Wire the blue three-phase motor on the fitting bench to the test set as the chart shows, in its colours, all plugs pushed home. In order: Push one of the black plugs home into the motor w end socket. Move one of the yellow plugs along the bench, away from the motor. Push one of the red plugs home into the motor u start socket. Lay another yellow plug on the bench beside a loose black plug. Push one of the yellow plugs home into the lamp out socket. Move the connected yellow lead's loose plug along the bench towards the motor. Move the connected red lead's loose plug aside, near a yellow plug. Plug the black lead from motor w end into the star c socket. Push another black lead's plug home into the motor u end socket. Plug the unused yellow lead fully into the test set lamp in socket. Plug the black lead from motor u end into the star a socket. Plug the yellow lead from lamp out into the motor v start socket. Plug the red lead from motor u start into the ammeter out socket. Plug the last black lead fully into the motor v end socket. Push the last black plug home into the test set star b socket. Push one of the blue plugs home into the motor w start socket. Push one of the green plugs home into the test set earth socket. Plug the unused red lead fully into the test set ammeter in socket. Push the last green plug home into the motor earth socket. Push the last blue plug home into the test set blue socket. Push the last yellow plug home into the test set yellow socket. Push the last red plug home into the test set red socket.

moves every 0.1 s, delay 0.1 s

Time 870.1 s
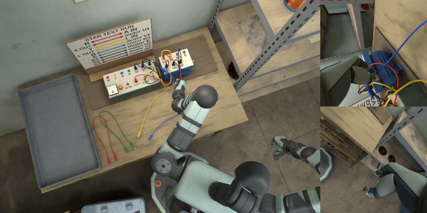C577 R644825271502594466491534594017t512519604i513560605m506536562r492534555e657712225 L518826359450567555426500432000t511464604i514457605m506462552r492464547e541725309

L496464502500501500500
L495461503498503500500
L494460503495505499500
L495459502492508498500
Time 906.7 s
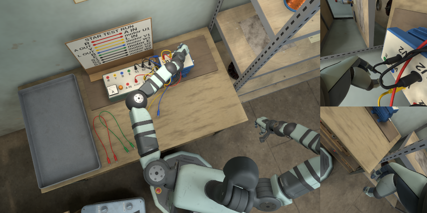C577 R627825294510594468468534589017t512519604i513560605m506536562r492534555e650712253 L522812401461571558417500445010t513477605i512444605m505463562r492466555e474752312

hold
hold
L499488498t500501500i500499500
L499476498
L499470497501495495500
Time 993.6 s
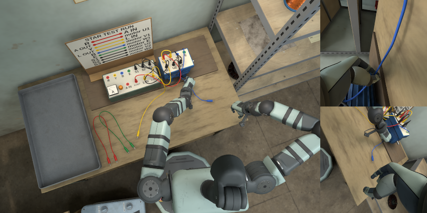C577 R600824315519594472444534576017t512519604i512560605m505536563r492534556e653734278 L536856371469579553432521430000t512466604i514457605m506463559r492466552e502765298

L503495497
L505492496t501493498i501507498
L507491496t501488495i502512495r500500499
L507491496t502485494i503515494m500500498r500499498
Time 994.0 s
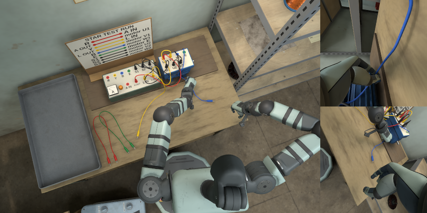C577 R600824315519594472444534576017t512519604i512560605m505536563r492534556e653734278 L538853371469579553432521430000t513465604i514458605m506463557r492465551e503764298

L506491496
L504493496m500500497r500500498
L502495497r500499498
Lm500499498
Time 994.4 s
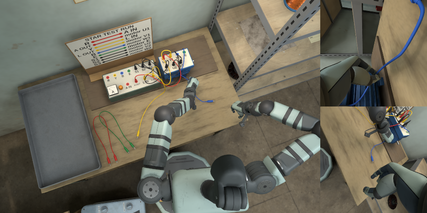C577 R600824315519594472444534576017t512519604i512560605m505536563r492534556e653734278 L540851369469579553432521430000t512465604i514458605m506463555r492465549e504761298

L500498499
hold
hold
hold
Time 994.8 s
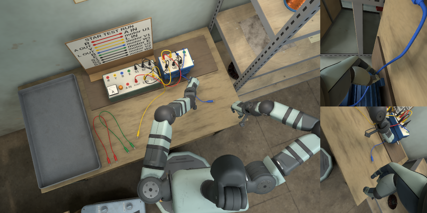C577 R600824315519594472444534576017t512519604i512560605m505536563r492534556e653734278 L541850369469579553432521430000t512465604i514458605m506462553r492463547e504760298

L507496497e501503499
L517490495e502502499
L523480495500500498500e503495500
L526471495501500496500e504489500
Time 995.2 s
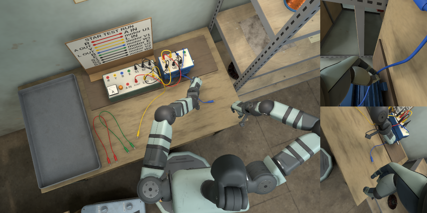C577 R599824315519594472444534576017t512519604i512560605m505536563r492534556e653733278 L546847368469579553432521430000t512465604i514458605m506462553r492463547e504760298

L523461497502500495500
L516457500503500493500
L509457503503500492500
L504456506503500492500
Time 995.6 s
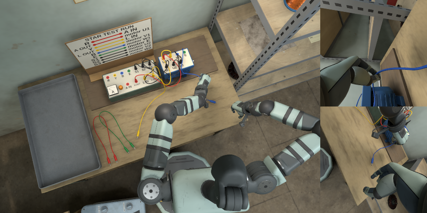C577 R600824315519594472444534576017t512519604i512560605m505536563r492534556e653733278 L555831369477579556434529431000t512465604i514458605m506462553r492463547e504752298

L499456509503500492500
L496456511503500492500
L493456513503500491500e481481498
L491458514503500492500e484482497
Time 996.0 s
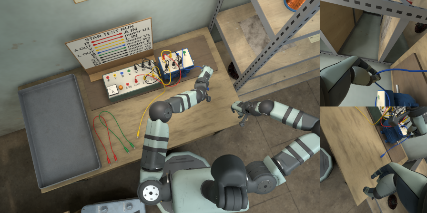C577 R600824315519594472444534576017t512519604i512560605m505536563r492534556e653733278 L556811373486579560439540432000t512465604i514458605m506462553r492463547e499741298

L488460516503500492500e488482496
L486459518503500492500e487484496
L485461518503500492500e485489497
L484461519504500491500
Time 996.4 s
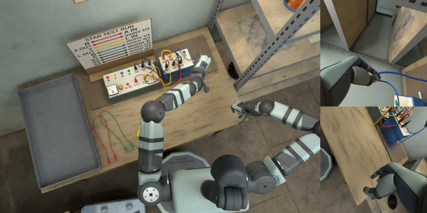C577 R600824315519594472444534576017t512519604i512560605m505536563r492534556e653733278 L551794381496578563444550434000t512465604i514458605m506462553r492463547e492732296

L483462519504500492500
L482462520503500492500
L482462520503500492500
L483462519503500492500
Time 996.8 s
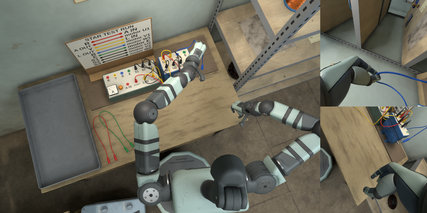C577 R599824315519594472444534576017t512519604i512560605m505536563r492534556e653733278 L544777391505574567451560437000t512465604i514458605m506462553r492463547e485728295

L483463518503500492500
L483462518504500491500
L483460517504499491500
L485460516503500492500
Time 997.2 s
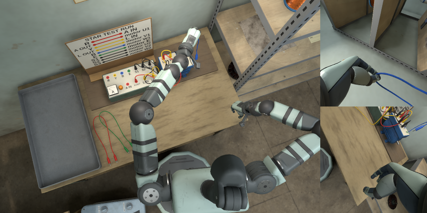C577 R600824315519594472444534576017t512519604i512560605m505536563r492534556e653733278 L537761400514570570460569440000t512465604i514458605m506462553r492463547e482727294

L487459514503500492500e501505502
L488459512503500492500
L489458510503500492500
L492456508504500492500
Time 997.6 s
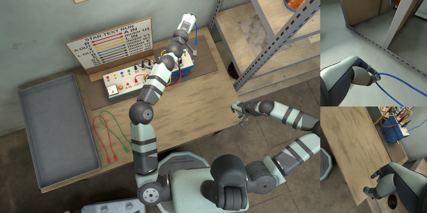C577 R600824315519594472444534576017t512519604i512560605m505536563r492534556e653733278 L533743407522565573468576443000t512465604i514458605m506462553r492463547e482727294

L494460505503499492500
L496464502503499493500
L497471500503500495500
L497479499502500496500
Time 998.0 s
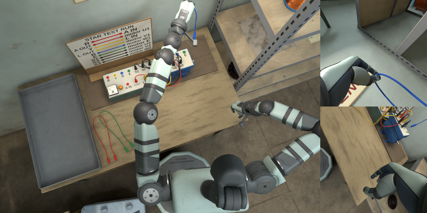C577 R600824315519594472444534576017t512519604i512560605m505536563r492534556e653733278 L531726410529559576477581446000t512465604i514458605m506462553r492463547e486726294

L498489498
hold
hold
hold
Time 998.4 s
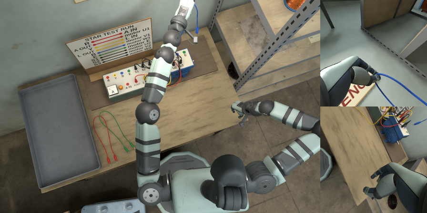C577 R599824315519594472444534576017t512519604i512560605m505536563r492534556e653733278 L531722410530557576479582447000t512465604i514458605m506462553r492463547e488726294

hold
hold
hold
L498499496
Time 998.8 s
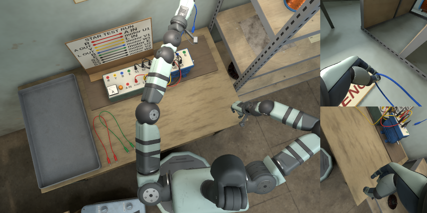C577 R600824315519594472444534576017t512519604i512560605m505536563r492534556e653733278 L531722410530557576479582447000t512465604i514458605m506462553r492463547e487726294

hold
hold
L499500497
hold
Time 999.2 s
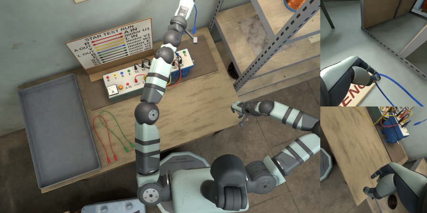C577 R599824315519594472444534576017t512519604i512560605m505536563r492534556e653733278 L531722410530557577479582447000t512465604i514458605m506462553r492463547e487726293

hold
hold
hold
hold
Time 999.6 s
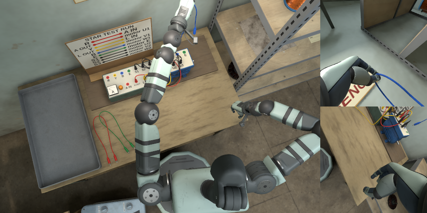C577 R600824315519594472444534576017t512519604i512560605m505536563r492534556e653733278 L531722410530557576479582447000t512465604i514458605m506462553r492463547e487726293

hold
hold
L507497493500502500500
L517496487501505499500
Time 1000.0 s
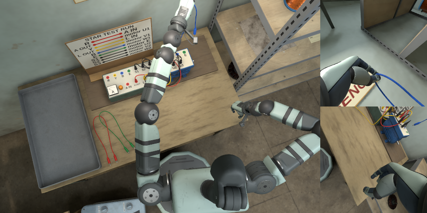C577 R599824315519594472444534576017t512519604i512560605m505536563r492534556e653733278 L531722409530557576479582447000t512465604i514458605m506462553r492463547e487726293

L526495477502508498500
L529496468502510498500
L527497462502511498500e480489492
L522499459502511498500e477492492
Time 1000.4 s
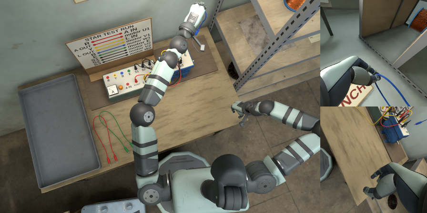C577 R600824315519594472444534576017t512519604i512560605m505536563r492534556e653733278 L544721399541554573475584452000t512465604i514458605m506462553r492463547e483721291

L516501456502510498500e475493491
L512504455502510498500
L509507454502511498500
L505509453502511498500
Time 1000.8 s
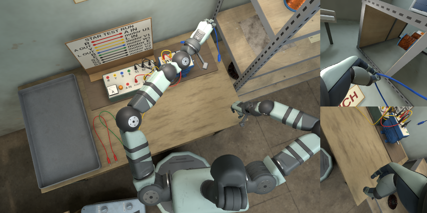C577 R599824315519594472444534576017t512519604i512560605m505536563r492534556e653733278 L551722380553551568470586459000t512465604i514458605m506462553r492463547e471717286

L500512453502511498500
L497513455502511498500
L494515456501511498500
L491517457501511498500e472514492
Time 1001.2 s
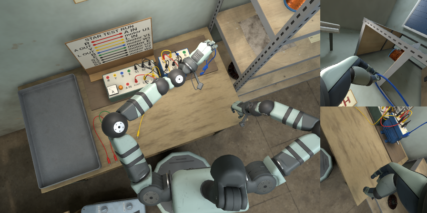C577 R599824315519594472444534576017t512519604i512560605m505536563r492534556e653733278 L552727360565547559467588467000t512465604i514459605m506462553r492463547e460717281

L489519457502511498500
L487521458502511498500
L485523461502511498500t502484494
L484525463502511498500
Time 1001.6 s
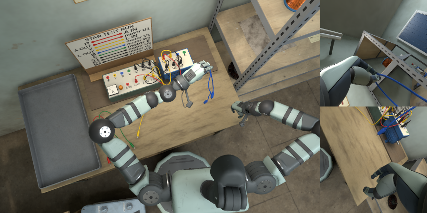C577 R599824315519594472444534576017t512519604i512560605m505536563r492534556e653733278 L548736341576543549465590474000t512465604i514459605m506462553r492463547e447722277

L483527464502512498500
R499499499 L482529467502512498500i503514494
R496500499503497500500 L481533470502511499500
R492500500505494500500 L481535473502510499500
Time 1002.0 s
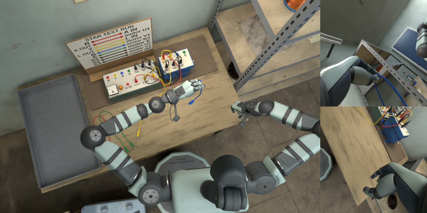C577 R599824315519594473443533575017t512519604i512560605m505536563r492534556e653733278 L541748326584539537465592483000t512465604i514459605m506462553r492463547e437732272

R489500500508490500500 L482537478502508499500
R486501501510488500500 L484538484501505499500
R484502501511487500500 L490537493
R484501502511486500500 L497534502
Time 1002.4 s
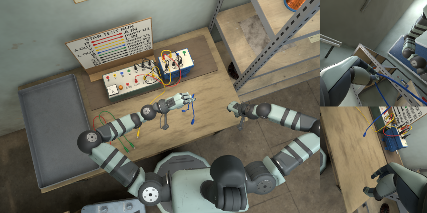C577 R594825316522597488432524569017t512519604i512560605m505536563r492534556e652734279 L534764317588537530465593488000t512465604i514459605m506462553r492463547e432742270

R485501502511486500500 L505525511
R485502502511486500500 L511516517
R485502501511487500500 L514512518
R485502501512487500500 L513512518
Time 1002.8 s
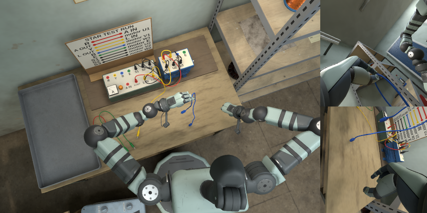C577 R587826318523597509419514557017t512519604i512560605m505536563r492534556e651735281 L536774323588538529464593488000t512465604i514459605m506462553r492463547e436749276

R485501502512486500500 L512512518
R485501501511486500500 L512512518
R485501501511487500500 L512512517
R485501502511487500500 L512513517
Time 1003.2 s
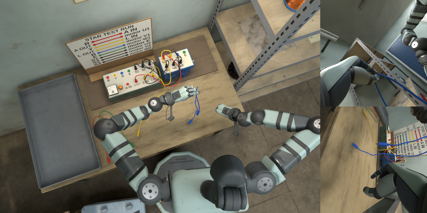C577 R580827320519593530409506540017t512519604i512560605m505536563r492534556e651739282 L542780331588538529464593488000t512465604i514459605m506462553r492463547e443753283

R485502503511486500500 L512513517
R485502503511486500500 L511513517
R486501503512487500500 L511513517
R486501503512487500500 L511514516
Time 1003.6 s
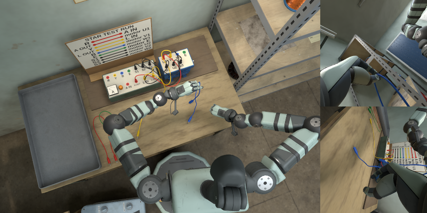C577 R574828322511587548402501521017t512519604i512560605m505536563r492534556e651744284 L547786340588538529464593488000t512465604i514459605m506462553r492463547e451759289

R486502503511486500500 L511515516
R486501503511486500500 L511514516
R487501503510487500500 L510513515
R488501503509489500500 L508512513
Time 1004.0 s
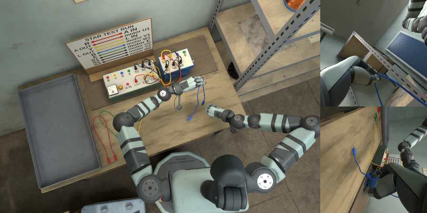C577 R567828325500577564400499501017t512519604i512560605m505536563r492534556e651749285 L552793348588538529464593488000t512465604i514459605m506462553r492463547e460767292

R491501502507491500500 L506510509
R493500501505494500500 L504506506
R496499500503497500500 L501502502
hold
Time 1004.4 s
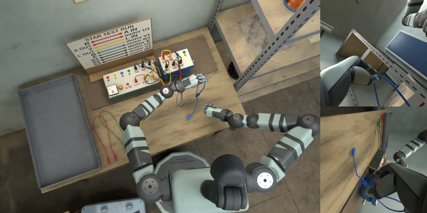C577 R564828326492571570401500489017t512519604i512560605m505536563r492534556e650752287 L555797352588538529464593488000t512465604i514459605m506462553r492463547e466772294

hold
hold
L500499499
L500499499500500499500
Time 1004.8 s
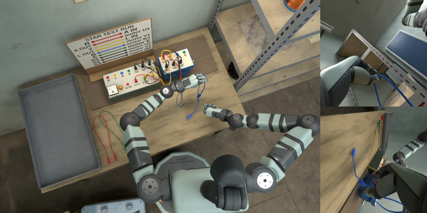C577 R564828326492571570401500489017t512519604i512560605m505536563r492534556e650752287 L555797352588538529464593488000t512465604i514459605m506462553r492463547e466773294

hold
hold
hold
hold
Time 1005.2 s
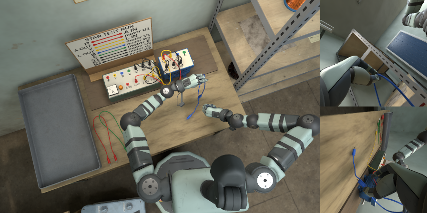C577 R564828326492571570401500489017t512519604i512560605m505536563r492534556e650752287 L555797352588537529465593488000t512465604i514459605m506462553r492463547e466773294

L499499499
L499498500
hold
L500499499
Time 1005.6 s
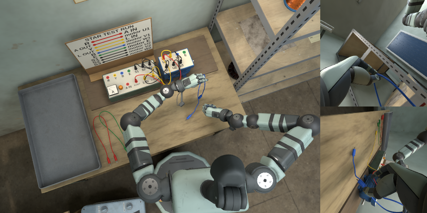C577 R564828326492571570401500489017t512519604i512560605m505536563r492534556e650752287 L555797352588537529465593488000t512465604i514459605m506462553r492463547e466773294

hold
hold
hold
hold
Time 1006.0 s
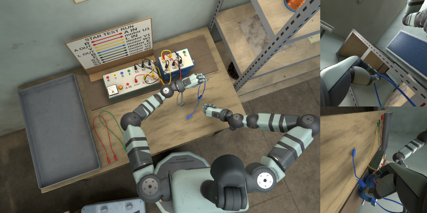C577 R564828326492571570401500489017t512519604i512560605m505536563r492534556e650752287 L555797352588537529465593488000t512465604i514459605m506462553r492463547e467773294

hold
hold
hold
hold
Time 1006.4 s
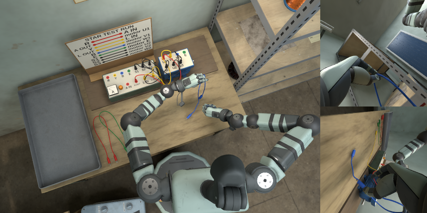C577 R564828326492571570401500489017t512519604i512560605m505536563r492534556e650752287 L555797352588537529465593488000t512465604i514459605m506462553r492463547e467773294

hold
hold
hold
hold
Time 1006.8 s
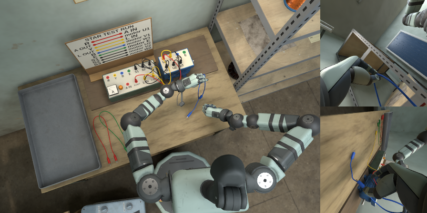C577 R564828326492571570401500489017t512519604i512560605m505536563r492534556e650752287 L555797352588537529465593488000t512465604i514459605m506462553r492463547e466773294

hold
hold
hold
R497502503498500503500t500501500i500498500e500505501
R494505508495500506500t500502500i500497500
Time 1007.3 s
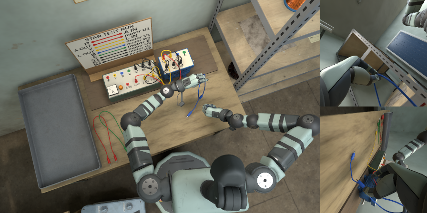C577 R564828326492571570401500489017t512519604i512560605m505536563r492534556e650752287 L555797352588537529465593488000t512465604i514459605m506462553r492463547e466773294

R492507513493501510500t501509498i502491498m500500498r500500498
R490509517491502513500t500501500i500499500m499500500r500500499
R491509518491502513500t500505499i500495499m500500499
R492507517492501511500t499497501i499503501m500500501r500500501
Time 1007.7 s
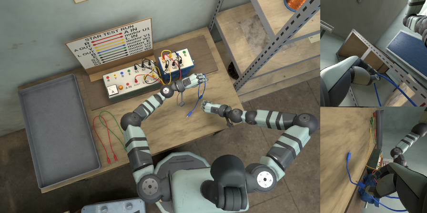C577 R560832332483576563402485492009t513524603i513555604m505536562r492534555e648756289 L555797352588537529465593488000t512465604i514459605m506462553r492463547e467773294

R495504514495501507500
R497502509498500503500t500497501
R498500504499500501500
hold
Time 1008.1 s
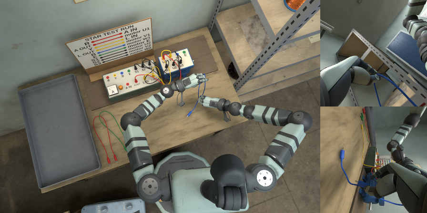C577 R558835339475578557404473495013t512521604i513557605m505536562r492534555e644758292 L555797352588537529465593488000t512465604i514459605m506462553r492463547e467773294

hold
R500500499
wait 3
R498500504
R497501510
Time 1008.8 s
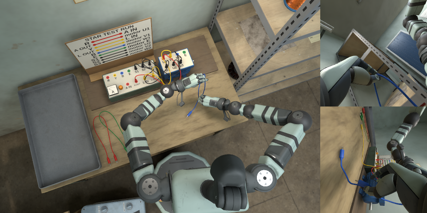C577 R558835339474579556404473495014t513521604i513557605m505536562r492534555e644758292 L555797352588537529465593488000t512465604i514459605m506462553r492463547e467773294

R497502511
R497501508
R498500504
hold
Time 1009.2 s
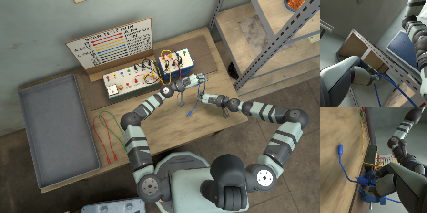C577 R557836343474579556404473495014t513521604i513557605m505536562r492534555e641759294 L555797352588537529465593488000t512465604i514459605m506462553r492463547e467773294

hold
Rt500502500i500498500
Rt500504499i500496499
Rt501510498i501490498m500500498r500500498
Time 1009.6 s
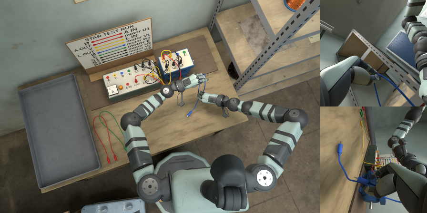C577 R557836344474579556404473495013t513521604i513557605m505536562r492534555e641759294 L555797352588537529465593488000t512465604i514459605m506462553r492463547e466773294

Rt500501500i500499500m500501500r499500500
Rt501505499i501495499m500500499r500500499
Rt499496501i499504501m500500501r500500501
hold
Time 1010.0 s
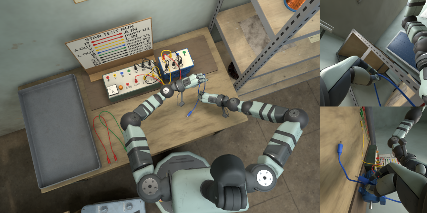C577 R557836344475579556404473495006t513526604i513552605m505537562r491534555e641759294 L555797352588537529465593488000t512465604i514459605m506462553r492463547e466773294

Ri499504501
hold
hold
R499500498507502501500
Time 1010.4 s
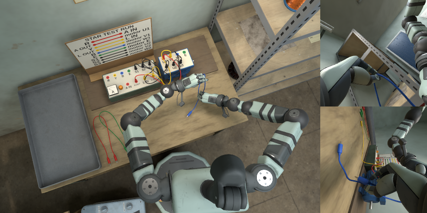C577 R557836344475579556404473495010t512523604i513555605m505537562r492534555e641759294 L555797352588537529465593488000t512465604i514459605m506462553r492463547e467773294

R499500498513503501500
R499500497509502500500
R499499498503501500500
hold
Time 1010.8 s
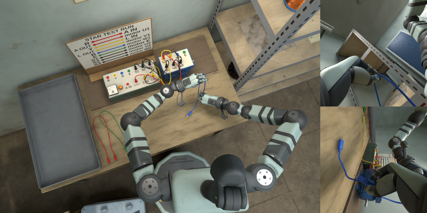C577 R557836344476571566404473494010t512523604i513555605m505537562r492534555e642762294 L555797352588537529465593488000t512465604i514459605m506462553r492463547e466773294

hold
hold
hold
hold
R500499499
